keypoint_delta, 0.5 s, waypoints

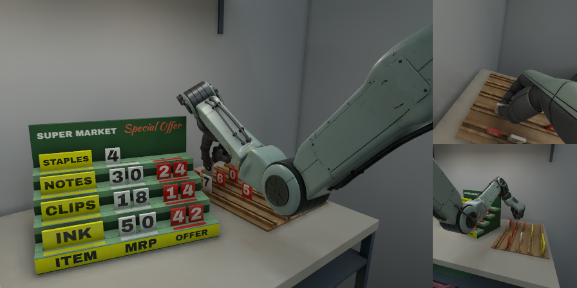R -11 338 1006, -28 92 27, 81 8 58, 0, tips 19 47 148, 23 66 150, 8 52 83, -14 48 74. Base. Camera 416, 1 27 96, 100 -3 0

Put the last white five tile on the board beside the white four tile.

R492415431495501485486497495t501513495i501487495m500501495r500502495 B500500500
